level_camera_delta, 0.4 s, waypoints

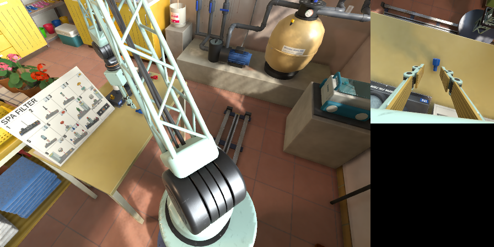R -301 742 764, 18 98 -3, -28 2 -96, 55. Base. Camera 1623, 0 78 63, 100 0 0

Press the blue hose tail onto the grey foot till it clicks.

R496512489497500500500 B500500500
